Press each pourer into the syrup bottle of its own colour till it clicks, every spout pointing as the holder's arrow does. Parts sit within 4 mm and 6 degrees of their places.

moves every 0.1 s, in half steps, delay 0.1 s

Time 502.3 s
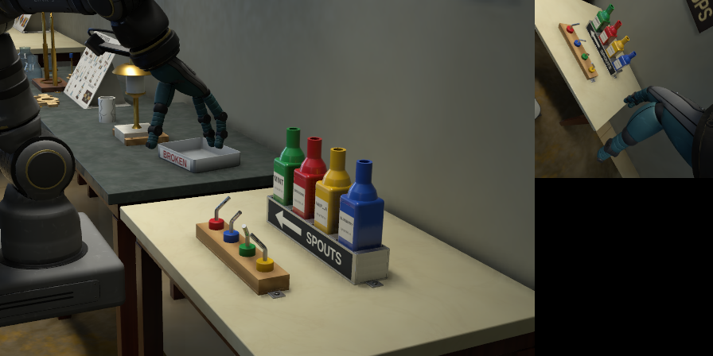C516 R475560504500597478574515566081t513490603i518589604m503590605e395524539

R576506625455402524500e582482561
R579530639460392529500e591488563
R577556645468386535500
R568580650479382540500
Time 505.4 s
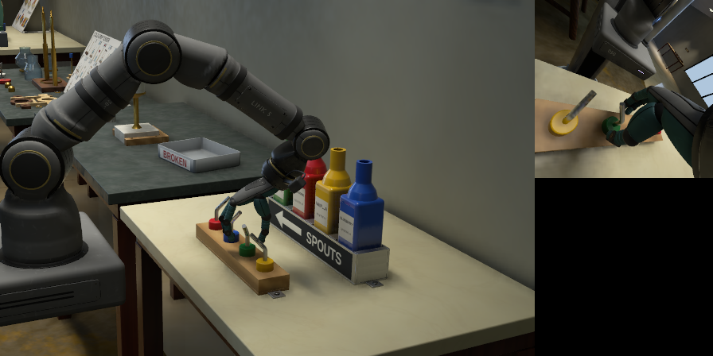C516 R494628581500600500401500516040t513515604i518566605m504569605e456542562

Ri500501500m500499500
hold
Rt500499500
R502502499
hold
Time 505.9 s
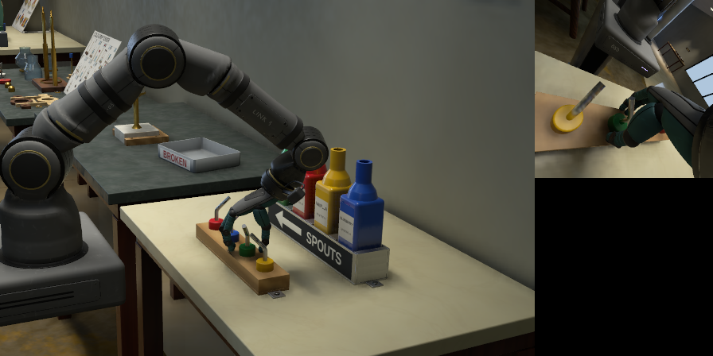C516 R494630582501600500401501516043t512512604i518567605m504568605e457543562

Rt500505500i500495500m500495500
Rt500511500i500490500m500489500
Rt500512500i500488500m500488500
Rt500511500i500489500m500489500
Rt501504499i500497499m500499499
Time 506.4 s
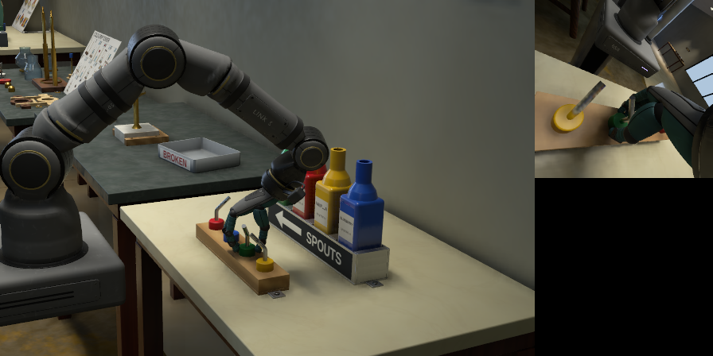C516 R494630581501600500401501516026t512520605i518558605m504559606e457543562

Rt501513496i500494498m500497498
Rt502522493i499489496m500495497
Rt502521493i499488496
R500498500t502521493i499485496m500491497
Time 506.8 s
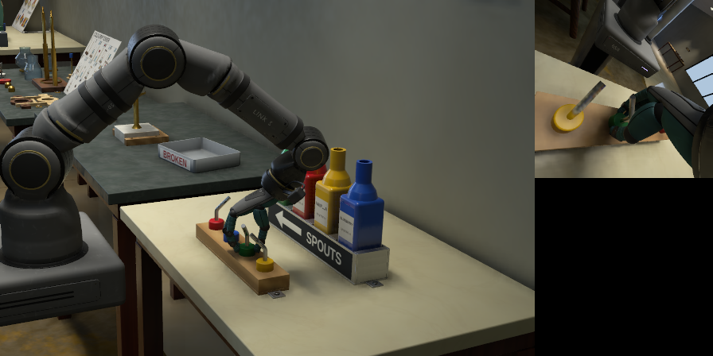C516 R494630581501600500401501516023t513522604i518557605m503559605e457543562

R500490500
R500478500500502500500
R500462500
R501444502499506502500
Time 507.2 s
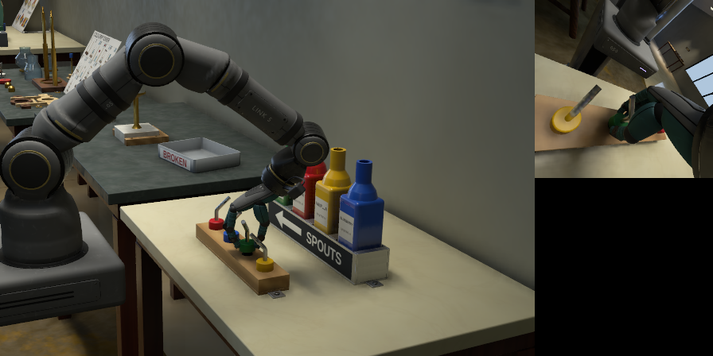C516 R494628582501600500401501517023t513522604i517557605m503558605e456542561

R504422509501514502500
R507410519500532500500
R511408528500556500500
R514414538500576500500
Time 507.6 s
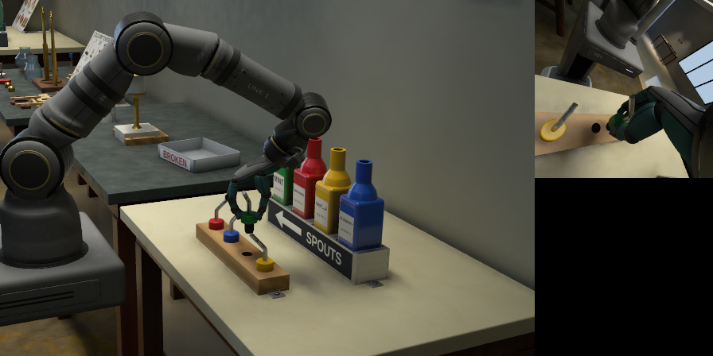C516 R495613584501600500404501529023t513522604i518557605m503558605e452537561

R518422545501586502500
R519430551501588502500
R522436554502588501500
R523438558502588499500
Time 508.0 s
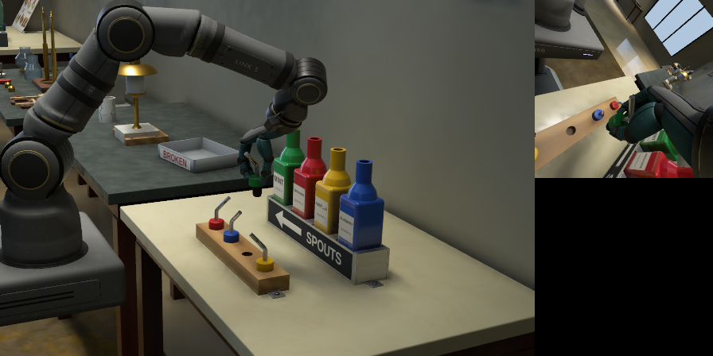C516 R498597594500600499438501579023t513522604i518557605m503558605e443531560

R524438560502588499500
R522440562500588500500
R525442564500588500500t501521493
R525444566502588499500
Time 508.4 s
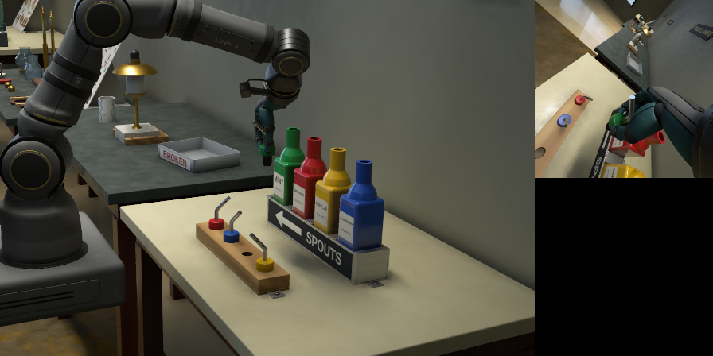C516 R502587603499600499482501598023t513522604i518557605m503558605e437527560

R526446568502588499500
R526450568501588498500
R527454572499588498500
R530462575499588498500
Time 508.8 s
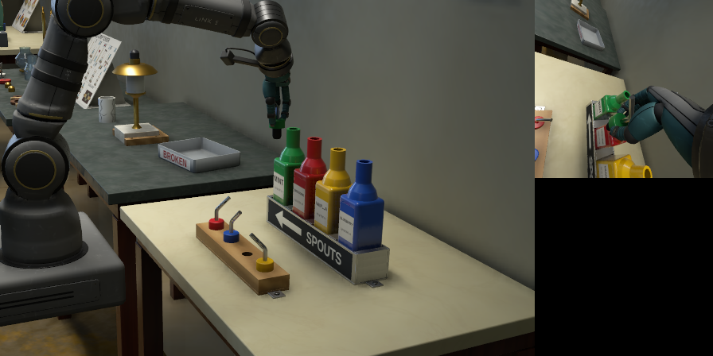C516 R507575617499600499544501590023t512522604i518556605m503558605e427523563

R531472581499586498500
R533490587501578498500
R533508589501562496500
R531522579501542496500
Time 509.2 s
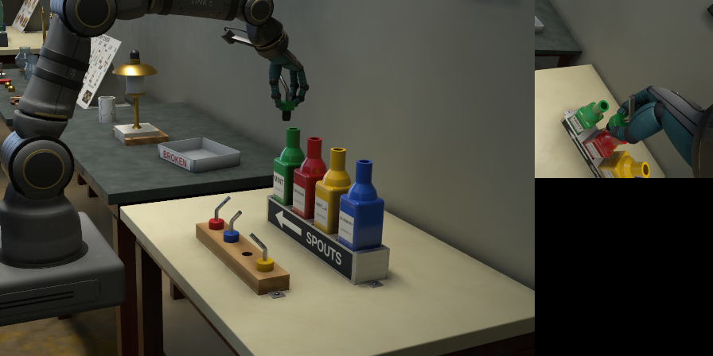C516 R512572633499600500581501558023t512522604i518556605m503558605e429525570

R524524560499522498500
R516518537
hold
R503506503
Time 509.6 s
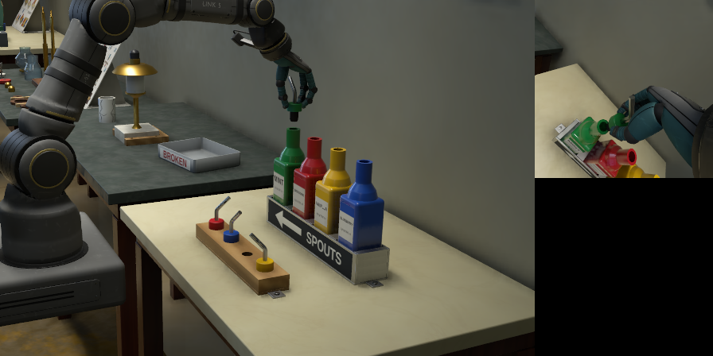C516 R515575641499600500587501550023t512522604i518556605m503558605e433528576

hold
hold
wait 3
R503504497
hold
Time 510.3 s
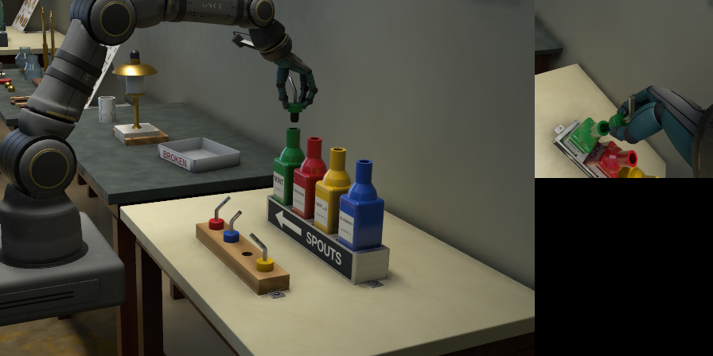C516 R516575641500600500586500550023t512522604i518556605m503558605e433529576

hold
hold
R498512501
R497520503
R497528503
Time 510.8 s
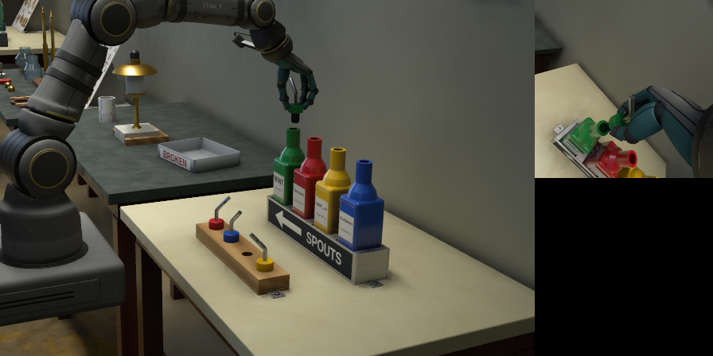C516 R516576641500600500586500550023t512522604i518556605m503558605e433529576

R499530502
R500532500
R501536498
R501538498
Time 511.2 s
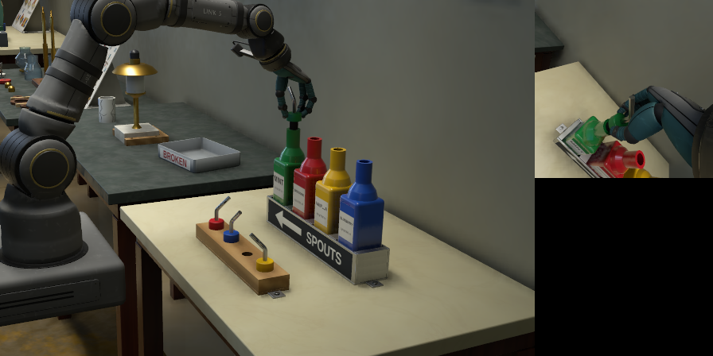C516 R515581642500600500586500550023t512522604i518556605m503558605e434529577

R501538498
R500532500502498499500
R502534499501498502500
R502532499
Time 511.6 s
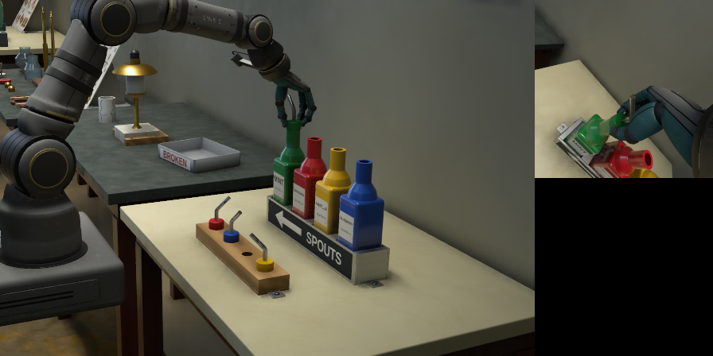C516 R515585642501600501586499551023t512522604i517556605m503558605e434529577

R502528499
R501514498
R501500498
R503494497
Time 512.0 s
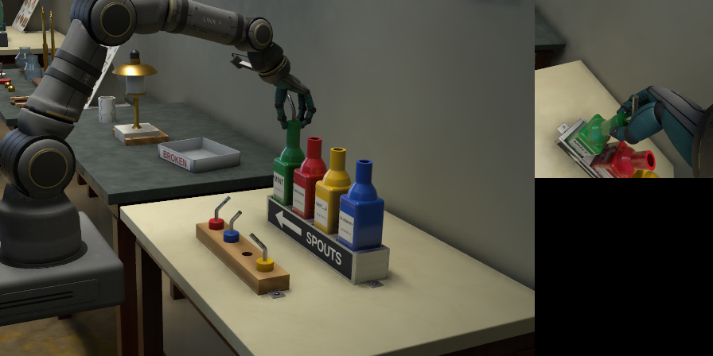C516 R515586642500600501586499551022t512522604i518555605m503558604e434529577

R503492497
R501492498t502519494i499489496m501493498
Rt503521493i499488496m501492498
Rt503522493i499487496
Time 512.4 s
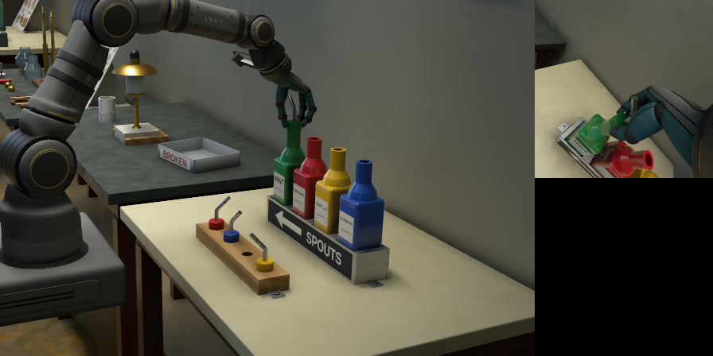C516 R515585642499600501586501551023t512522604i518555605m503558605e434529577

hold
hold
hold
R499498498t501511497i500493498m501496499
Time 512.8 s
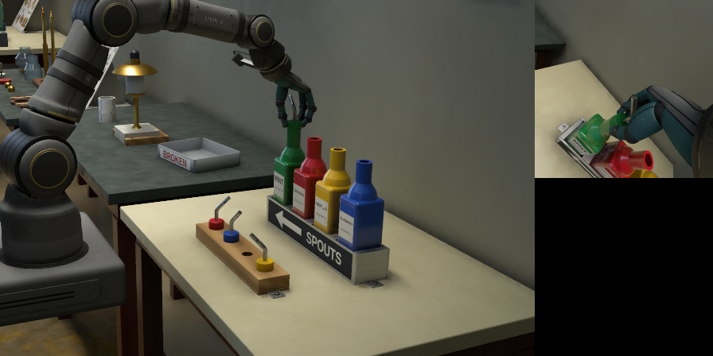C516 R516585642499600501586500551022t513522604i518556605m503558605e434529577

R499500498t500499500i500499500m500499500
Ri500501500m500501500
Rt500499500i500502500m500502500
Rt500499500i500503500m500503500
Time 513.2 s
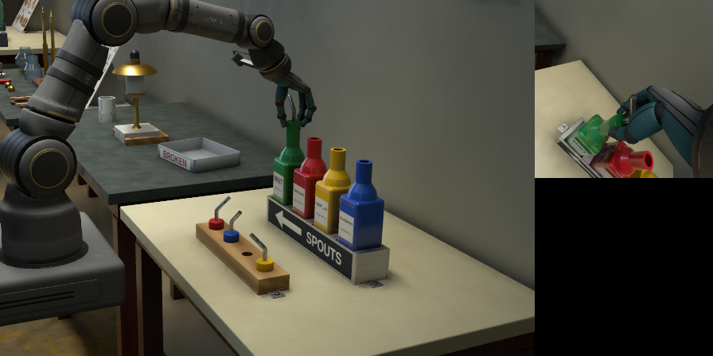C516 R515585642500600501586500551026t513519605i518557606m503558606e434529577

Rt500498500i500503500m500503500
Rt499492500i500508500m500508500
Rt499491500i500509500
Rt499493500
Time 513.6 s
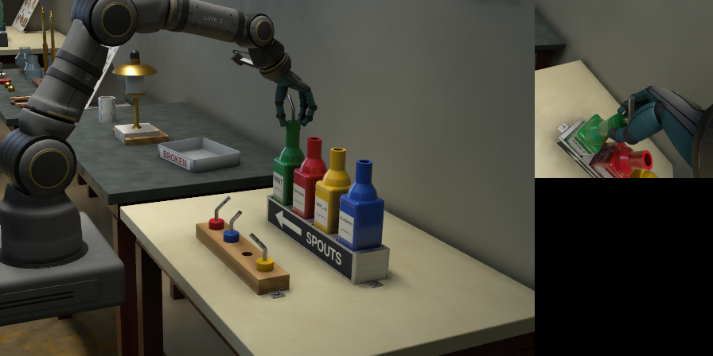C516 R515584642499600501586500551032t513517605i518561606m503563606e434529577

Rt500497500
Ri500501500
R501492498m501500500
R501476498t500501500
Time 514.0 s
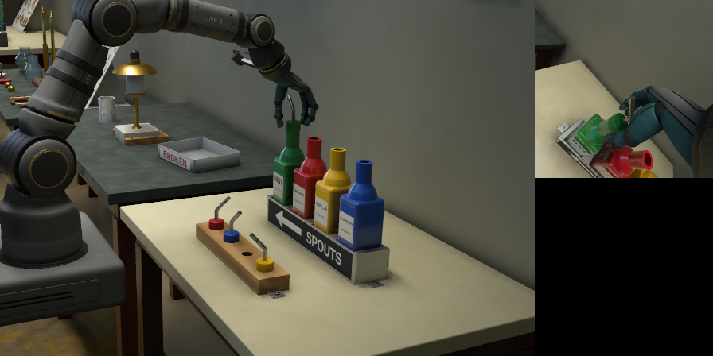C516 R515584642499600501586500551045t513510605i518568606m503568606e434529577

R495446495500508500500
R485416489500520500500
R465416478500540500500
R443442465498562501500
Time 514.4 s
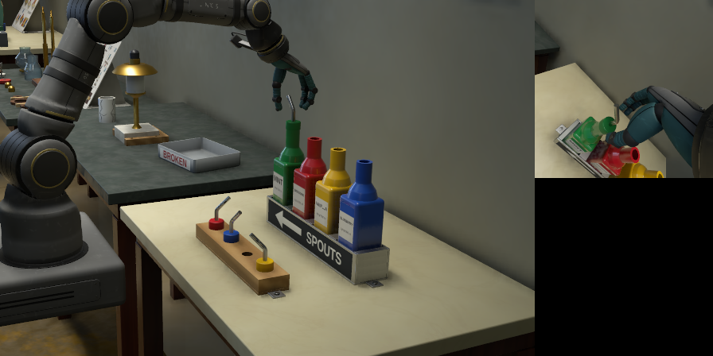C516 R514573640499600501590500544044t513511605i518568606m504568606e432528576

R430484454498580501500
R429518450498588501500
R434544453498588501500
R441562455498588501500
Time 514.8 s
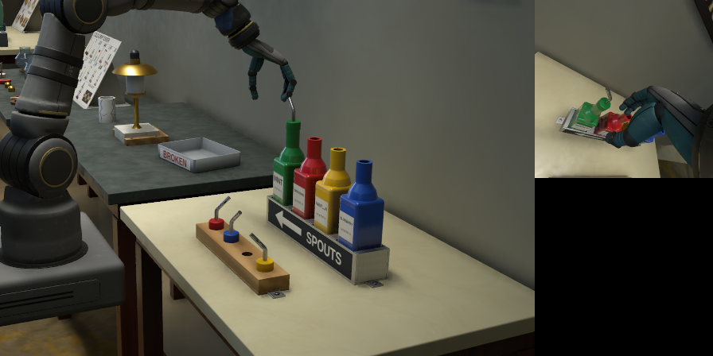C516 R502570633499600501600501497044t513511605i518568606m504568606e422524573

R448574460498588501500
R453582463498590501500
R456586466498590501500
R457586468498590501500
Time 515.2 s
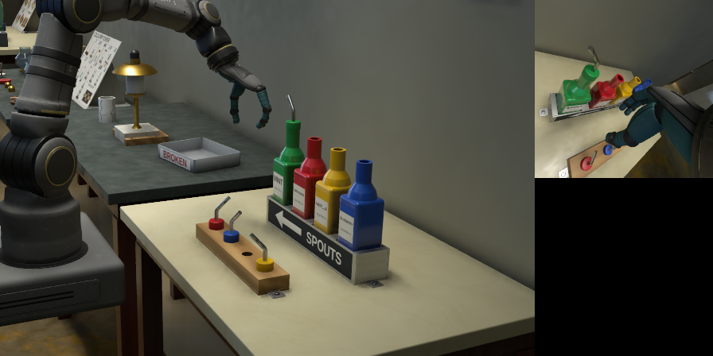C516 R491585625500600501579501439044t513511605i518568606m504568606e421525577

R459586467496588501500
R459586469499588502500
R461588471499576502500
R464588472498560501500
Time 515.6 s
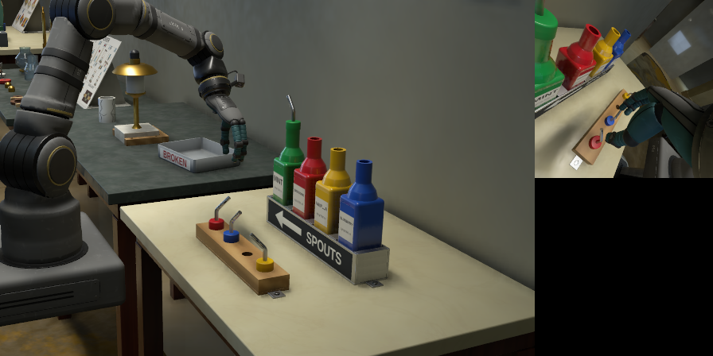C516 R483600619500600500536500407044t513511605i518568606m504568606e425529585

R469576477498538501500
R477556483500520500500
R487534489
hold
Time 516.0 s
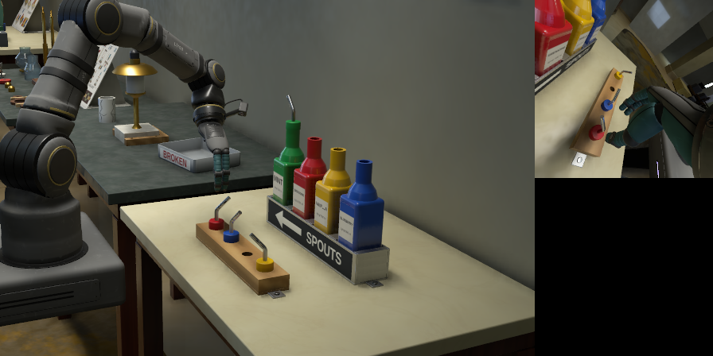C516 R479611616501600500519500402044t513511605i518568606m504568606e426531588

hold
hold
R502512499
R502526499
R502550499
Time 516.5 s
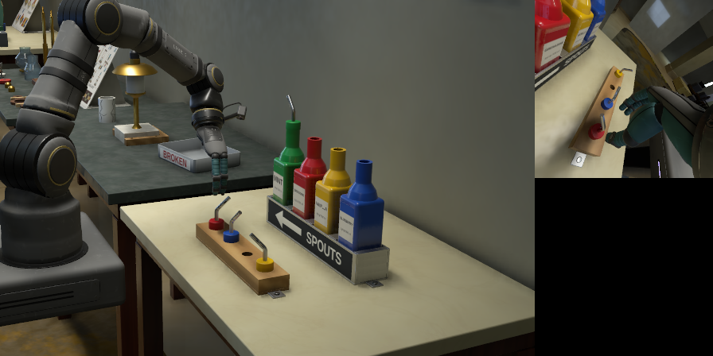C516 R479613616501600500519500402044t513511605i518568606m504568606e426531588

R502570499501500502500
R501576498
R501572498
R499554498
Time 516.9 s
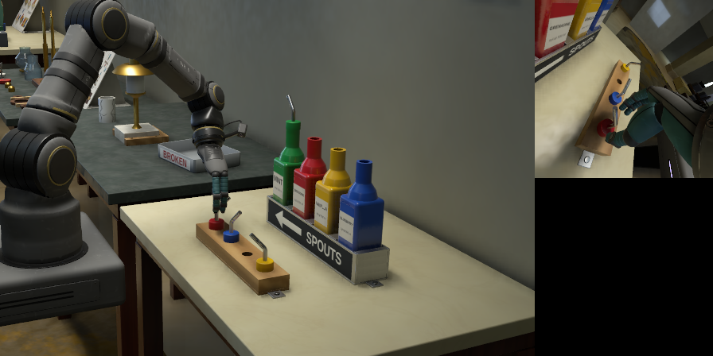C516 R479625616500600500519500402044t513511605i518568606m504568606e429535593

R500536500
R500520500
hold
hold
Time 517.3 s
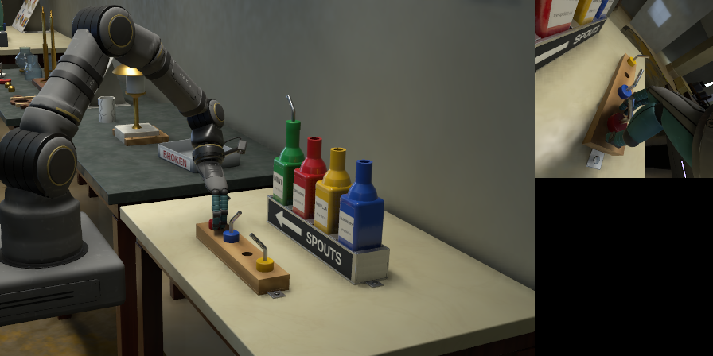C516 R479631616500600500519500402044t513511605i518568606m504568606e430537595

hold
Rt500503500i500497500m500497500
Rt500508500i500492500m500491500
Rt500512500i500488500m500487500
Rt500512500i500487500m500487500
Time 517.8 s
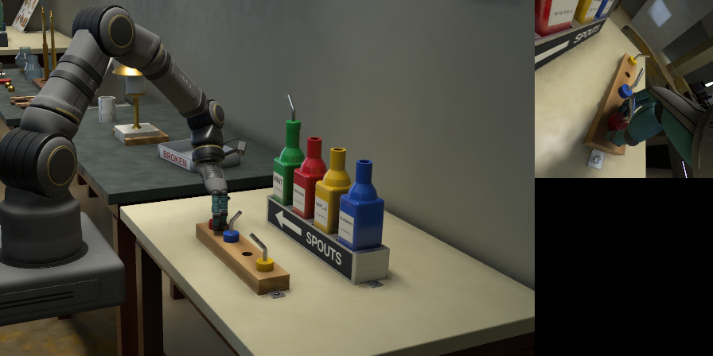C516 R479631616500600500519500402031t513517605i518561606m504561606e430537595

Rt500502499i500497499m500498499
Rt501509497i499495498m500498498
Rt502518494i499491496m500496497
Rt502520494i499489497m500494498
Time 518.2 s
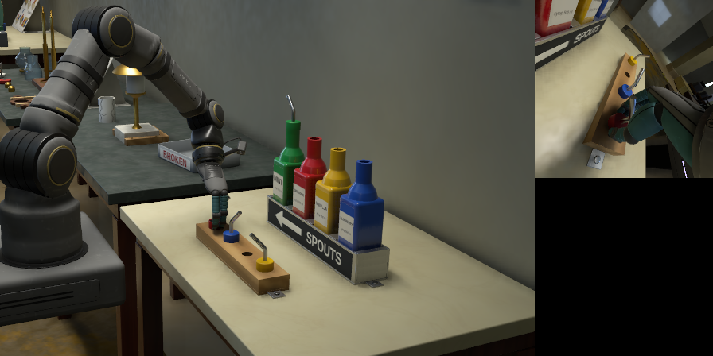C516 R479631616500600500519500402025t513520604i518557605m504558605e430537595

R501500498t501514497i500491498
R501492498m500495498
R501482498t500513497
R502468499
